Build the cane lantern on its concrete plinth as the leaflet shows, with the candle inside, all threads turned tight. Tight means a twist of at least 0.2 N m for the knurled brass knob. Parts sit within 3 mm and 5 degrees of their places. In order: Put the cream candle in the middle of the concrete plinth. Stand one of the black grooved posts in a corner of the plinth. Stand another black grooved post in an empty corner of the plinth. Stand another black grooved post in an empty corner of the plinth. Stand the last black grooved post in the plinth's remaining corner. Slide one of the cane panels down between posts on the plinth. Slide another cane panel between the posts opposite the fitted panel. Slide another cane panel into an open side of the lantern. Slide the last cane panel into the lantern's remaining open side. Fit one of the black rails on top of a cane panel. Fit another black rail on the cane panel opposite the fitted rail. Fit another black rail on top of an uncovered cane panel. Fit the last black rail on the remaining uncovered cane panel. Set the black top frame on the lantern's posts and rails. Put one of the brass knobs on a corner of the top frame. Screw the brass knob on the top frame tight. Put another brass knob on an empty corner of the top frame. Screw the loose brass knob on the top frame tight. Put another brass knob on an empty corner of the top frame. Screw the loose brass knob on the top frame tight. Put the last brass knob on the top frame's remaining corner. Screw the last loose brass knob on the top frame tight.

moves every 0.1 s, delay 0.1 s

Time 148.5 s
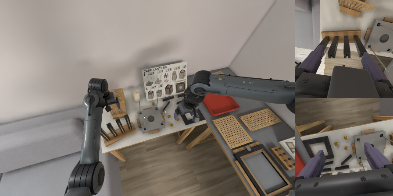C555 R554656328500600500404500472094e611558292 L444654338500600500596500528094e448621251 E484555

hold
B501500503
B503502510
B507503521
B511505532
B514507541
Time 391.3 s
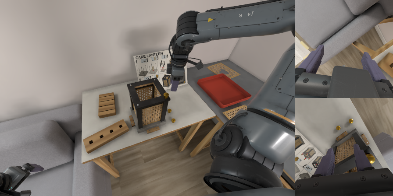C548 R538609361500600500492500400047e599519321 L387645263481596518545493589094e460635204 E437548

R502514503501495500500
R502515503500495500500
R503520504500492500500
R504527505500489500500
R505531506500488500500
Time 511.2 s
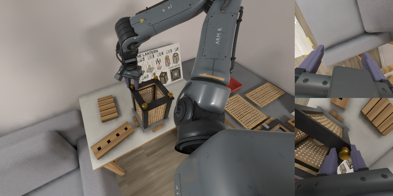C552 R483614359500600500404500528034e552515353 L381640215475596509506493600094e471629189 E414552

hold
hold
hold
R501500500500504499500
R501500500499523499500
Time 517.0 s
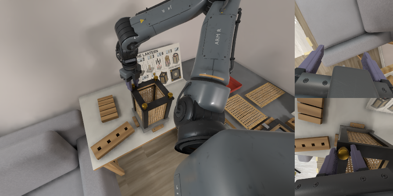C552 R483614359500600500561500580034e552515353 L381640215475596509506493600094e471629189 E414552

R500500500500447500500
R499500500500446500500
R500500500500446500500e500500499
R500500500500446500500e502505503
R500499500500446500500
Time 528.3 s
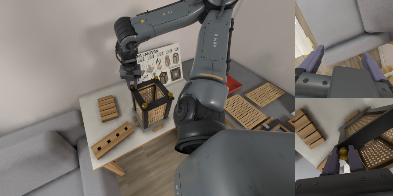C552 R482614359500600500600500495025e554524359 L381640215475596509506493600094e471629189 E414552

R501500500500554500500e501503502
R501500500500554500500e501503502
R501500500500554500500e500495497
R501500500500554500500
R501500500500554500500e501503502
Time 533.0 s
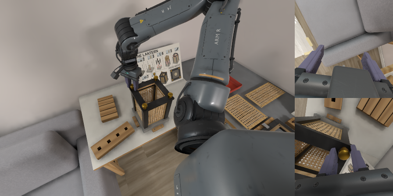C552 R482615359500600500409500540034e552516354 L381640215475596509506493600094e471629189 E414552

hold
R500500500500500500467
hold
hold
hold
hold
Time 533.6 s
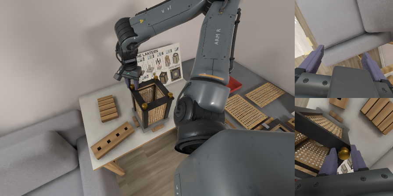C552 R482615359500600500405500531031e552516354 L381640215475596509506493600094e471629189 E414552

hold
R500500500500504500500
R501500500500523500500
R501500500500542500500
R500500500500551500500
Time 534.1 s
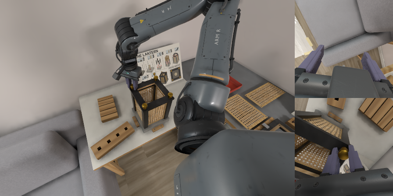C552 R482615359500600500411500545025e552517355 L381640215475596509506493600094e471629189 E414552

R500500500500553500500
R500500500500552500500
R500500500500552500500
R500500500500553500500
R500500500500553500500
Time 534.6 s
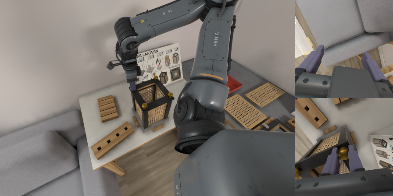C552 R482615359500600500488500599025e553522358 L381640215475596509506493600094e471629189 E414552

R500500500500552500500e499496498
R500500500500552500500
R500500500500553500500e501501500
R500500500500553500500
R500500500500552500500e500499499
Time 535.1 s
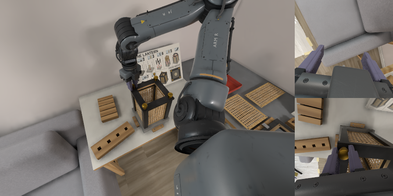C552 R482615359500600500570500571025e554523359 L381640215475596509506493600094e471629189 E414552

R500500500500553500500e499494497
R501500500500553500500
R501500500500553500500
R501500500500552500500e500499499
R501500500500552500500e499493495
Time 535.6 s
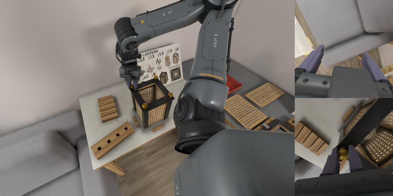C552 R482615359500600500595500469025e554524360 L381640215475596509506493600094e471629189 E414552

R501500500500553500500
R501500500500554500500
R501500500500554500500e500499500
R501500500500554500500e498492495
R500500500500554500500
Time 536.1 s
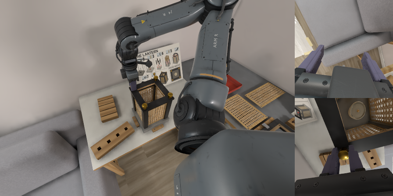C552 R482615359500600500526500404025e554523359 L381640215475596509506493600094e471629189 E414552

R499500500499554500500
R499500500500553500500
R500500500500551500500e500500500
R500500500500538500500e499490494
R500500500500522500500
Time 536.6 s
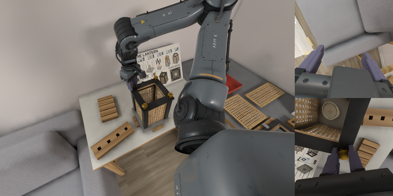C552 R482615359500600500434500425025e554524360 L381640215475596509506493600094e471629189 E414552

R500500500500510500500
hold
hold
R500500500500501500516
hold
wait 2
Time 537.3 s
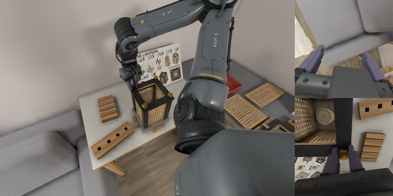C552 R482615359500600500421500439025e553523359 L381640215475596509506493600094e471629189 E414552

hold
hold
R500499500
R500494500
R500487500
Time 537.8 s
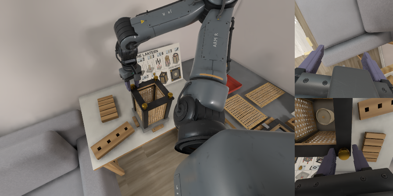C552 R482615359500600500420500440041e553523359 L381640215475596509506493600094e471629189 E414552

R500481501
R500479500
R500482500
R500487500e502492493
R500493500
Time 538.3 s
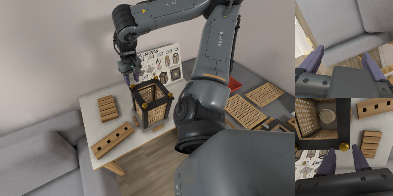C552 R482606359500600500420500440041e555519356 L381640215475596509506493600094e471629189 E414552

R500498500
hold
hold
R498494496500498500500
R494487492500496500530
R489483484500493500500
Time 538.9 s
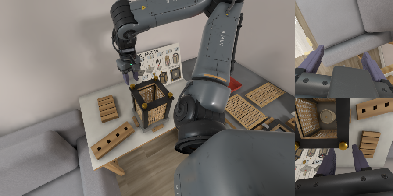C552 R482602358500600500422500438041e555517354 L381640215475596509506493600094e471629189 E414552

R483483476500489500500
R477489467500485500500
R472496460500482500500e471488495
R472499459499482500500e469488493
R473499461499483500500e469494497
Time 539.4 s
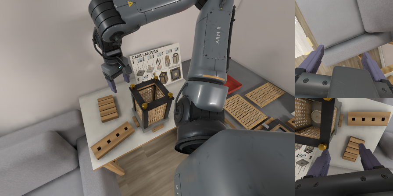C552 R472596343500600501437501422069e545512352 L381640215475596509506493600094e471629189 E414552

R477499467499485501500e471500501
R482500474499488501500e478500500
R487500481500492500500e483499498
R491500487500495500500e487501499
R495499494499497500500e494502501
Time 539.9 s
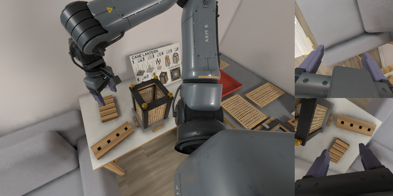C552 R460596326500600501460501408071e531509350 L381640215475596509506493600094e471629189 E414552

hold
R500500500
hold
hold
hold
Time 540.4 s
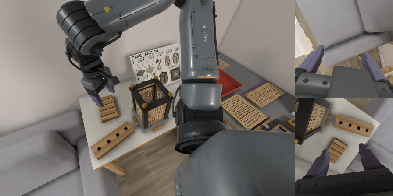C552 R459595325500600500461500408071e529510350 L381640215475596509506493600094e471629189 E414552

hold
hold
hold
hold
hold
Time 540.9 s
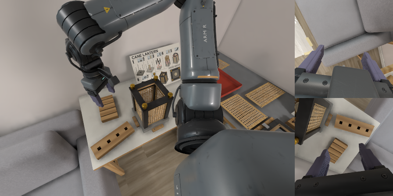C552 R459595325500600500461500408071e529510350 L381640215475596509506493600094e471629189 E414552

done
